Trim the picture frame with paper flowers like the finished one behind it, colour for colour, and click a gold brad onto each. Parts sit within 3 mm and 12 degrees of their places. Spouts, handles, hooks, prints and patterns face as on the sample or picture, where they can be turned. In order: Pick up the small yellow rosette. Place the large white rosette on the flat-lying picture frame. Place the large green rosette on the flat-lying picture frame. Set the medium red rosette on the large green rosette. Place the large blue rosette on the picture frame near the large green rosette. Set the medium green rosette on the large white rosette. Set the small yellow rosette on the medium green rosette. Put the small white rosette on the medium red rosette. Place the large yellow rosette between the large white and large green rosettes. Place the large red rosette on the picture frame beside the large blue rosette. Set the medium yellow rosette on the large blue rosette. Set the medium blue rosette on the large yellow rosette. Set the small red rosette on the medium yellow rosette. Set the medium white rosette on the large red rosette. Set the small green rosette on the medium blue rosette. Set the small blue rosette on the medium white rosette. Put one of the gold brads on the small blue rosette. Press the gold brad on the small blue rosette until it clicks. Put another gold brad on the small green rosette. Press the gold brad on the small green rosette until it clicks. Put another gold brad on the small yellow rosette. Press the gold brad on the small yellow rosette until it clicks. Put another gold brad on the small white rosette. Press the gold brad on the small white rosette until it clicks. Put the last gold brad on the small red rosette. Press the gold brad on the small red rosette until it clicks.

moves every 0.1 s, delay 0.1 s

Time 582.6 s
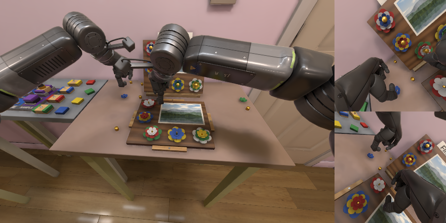C543 R494564342499600500477500597020t516522606i517571607m506543573r490541565l479539559e574522288 L458559364501600500482500402020t516478607i517429608m506456574r490459566l479461560e400534285 E503526

R537499498501518500500t500501500i500500501m500500501r500500501l500500501
R537499498500518499500i500501500
R538498499500519499500i500501500
R538498499500519499500
R538499499500518500500
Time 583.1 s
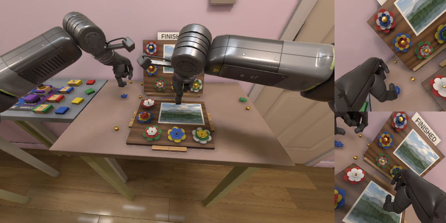C543 R513564342500600501510499599019t516523606i517571607m506543574r490540566l478539560e584520284 L458559364501600500482500402020t516478607i517429608m506456574r490459566l479461560e400534285 E503526

R537499499500518500500
R537499499500519499500
R537499499500519499500
R537499499501518499500
R538499500501518499500
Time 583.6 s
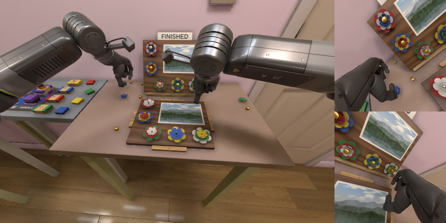C543 R532564342501600502542498591019t516523606i517571607m506543574r490540566l478539560e591520280 L458559364501600500482500402020t516478607i517429608m506456574r490459566l479461560e400534285 E503526

R537499500500518499500
R538499501500519500500
R537498501500519500500
R537499501500519499500e509497494
R537499502500518499500e506498495
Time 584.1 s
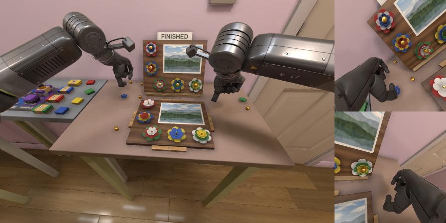C543 R551564343502600501569498572019t516523606i517571607m506543574r490540566l478539560e597519277 L458559364501600500482500402020t516478607i517429608m506456574r490459566l479461560e400534285 E503526

R537498504501519499500
R536499506501519499500
R535500508501518500500e501500500
R534502509500517500500e499496500
R531503509500516499500e497497502
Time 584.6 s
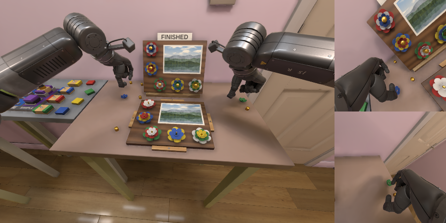C543 R570564347503600501589497546019t516523606i517571607m506543574r490540566l478539560e599519275 L458560364501600500482500402020t516478607i517429608m506456574r490459566l479461560e400534285 E503526

R525507508501514499500e496503504
R519511506501510499500
R512511504500506500500
R505508501500503500500
R501503499
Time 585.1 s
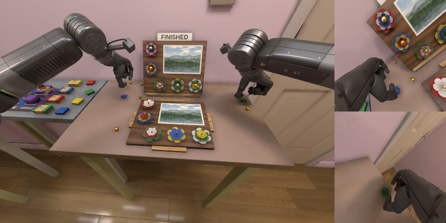C543 R579570350504600501595496530019t516523606i517571607m506543574r490541566l478539560e599521276 L458560364501600500482500402020t516478607i517429608m506456574r490459566l479461560e400534285 E503526

hold
hold
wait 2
R499500499
hold
R499499499
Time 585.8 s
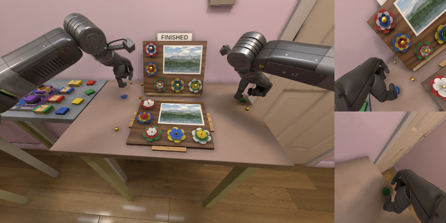C543 R578570350504600501595496530019t516523606i517571607m506543574r490541566l478539560e599522277 L458560364501600500482500402020t516478607i517429608m506456574r490459566l479461560e400534285 E503526

hold
hold
R500504499
R500510499500501500500
R500511499
R500508499t501503500i500497500
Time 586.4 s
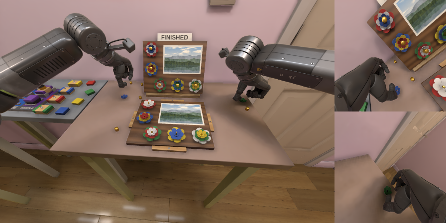C543 R578574350504600501595496530019t516523606i517571607m506543574r490541566l478539560e599523277 L458560364501600500482500402020t516478607i517429608m506456574r490459566l479461560e400534285 E503526

R500504498t501505500i501495500
R500502498
Ri500496500
hold
Ri499500500
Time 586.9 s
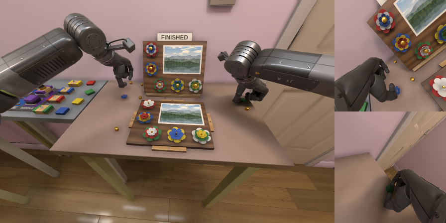C543 R578575350504600501595496529012t517528606i517566608m506543574r490540566l478539560e599524277 L458560364501600500482500402020t516478607i517429608m506456574r490459566l479461560e400534285 E503526

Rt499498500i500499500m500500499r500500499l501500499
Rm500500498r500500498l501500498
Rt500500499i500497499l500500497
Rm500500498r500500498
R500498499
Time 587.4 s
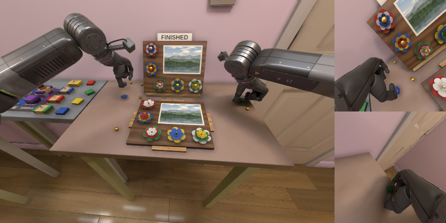C543 R578575350504600501595496530012t517527606i518564607m506543572r490540564l478539557e599524277 L458560364501600500482500402020t516478607i517429608m506456574r490459566l479461560e400534285 E503526

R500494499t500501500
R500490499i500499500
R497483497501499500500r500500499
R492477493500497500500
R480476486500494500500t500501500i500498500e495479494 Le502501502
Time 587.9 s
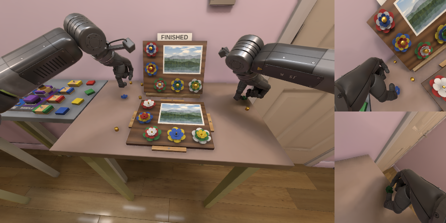C543 R577569349504600501595496531010t517528606i518563607m506543571r490540563l478539557e599521276 L458560364501600500482500402020t516478607i517429608m506456574r490459566l479461560e400534285 E503526

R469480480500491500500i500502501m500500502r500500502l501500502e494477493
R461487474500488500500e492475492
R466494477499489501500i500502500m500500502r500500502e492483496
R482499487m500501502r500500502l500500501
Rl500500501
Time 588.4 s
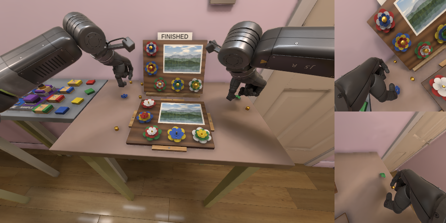C543 R562563339503600501589496546010t517529606i518565608m506543573r490540565l479539559e596511273 L458559364501600500482500402020t516478607i517429608m506456574r490459566l479461560e400534285 E503526

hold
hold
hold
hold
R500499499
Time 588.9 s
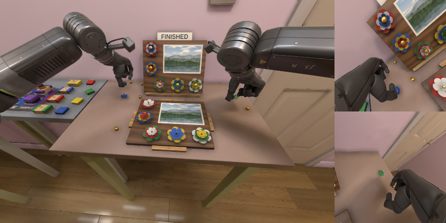C543 R562563339503600501589497546011t517529606i518565608m506544574r490540566l479539560e596511273 L458559364501600500482500402020t516478607i517429608m506456574r490459566l479461560e400534285 E503526

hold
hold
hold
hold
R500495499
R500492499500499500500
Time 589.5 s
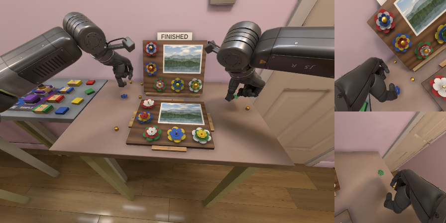C543 R562563339503600501589497546011t517529606i518565608m506544574r490540566l479539560e596511273 L458559364501600500482500402020t516478607i517429608m506456574r490459566l479461560e400534285 E503526

R502491498500496500500
R504492498500493500500t500497501i499503500
R505492499500489500500t500494501i499506500
R506492499500486500500
R507491498500484500500t500497500
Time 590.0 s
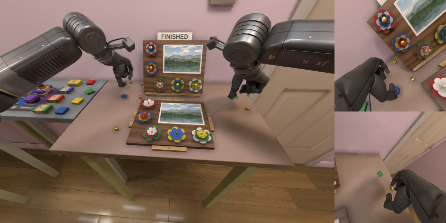C543 R563560339503600501583497556017t517524607i517569608m506544574r490540566l479539560e600510269 L458559364501600500482500402020t516478607i517429608m506456574r490459566l479461560e400534285 E503526

R509490498500483501500
R508490498500482501500
R508490498500482501500
R508490499500482500500
R508490499500482500500
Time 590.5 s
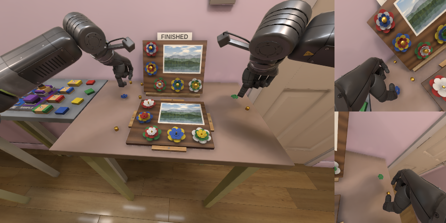C543 R567555339501600501561498579020t517523607i517571608m506544574r490540566l479539560e610512262 L458559364501600500482500402020t516478607i517429608m506456574r490459566l479461560e400534285 E503526

R508490498499482500500
R507490498499482501500
R507490499500482501500
R508490499500482501500
R508490498500483500500e510504489
